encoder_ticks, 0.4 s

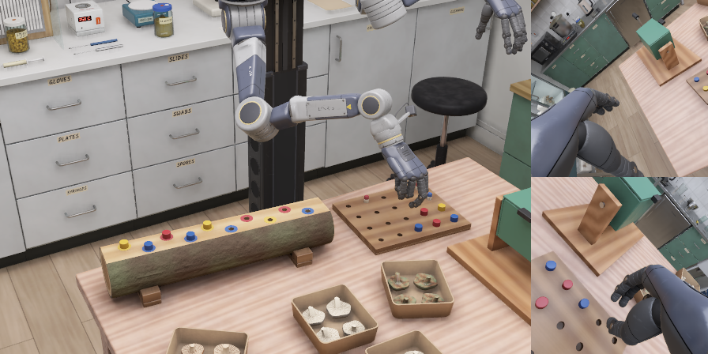R joints 15 56 -57 71 29 -71 28, 633 -58 976, -1 -1 -100, 98 22 -1, 23, tips 15 28 124, 24 66 126, 7 65 125, -10 40 66, -21 39 60. L joints -29 104 62 105 -74 -104 -71, 458 320 1237, 0 0 -100, -100 0 0, 96, tips 15 12 123, 21 -106 124, 4 -106 125, -13 -107 122, -28 -104 102. Torso joints 654. Base. Camera 1801 -1053 1915, -76 40 -51, 47 88 -1
2219,2690,1399,2850,2379,1235,2364,23,15,28,124,24,66,126,7,65,125,-10,40,66,-21,39,60,1722,3232,2753,3237,1205,865,1235,96,15,12,123,21,-106,124,4,-106,125,-13,-107,122,-28,-104,102,654,0,0,2048

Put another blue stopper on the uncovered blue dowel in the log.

2148,2665,1394,2751,2348,1331,2378,23,15,28,124,24,66,126,7,66,125,-10,40,66,-21,39,60,1721,3232,2753,3238,1205,864,1235,96,15,12,123,21,-106,124,4,-106,125,-13,-107,122,-28,-104,102,654,0,0,2048
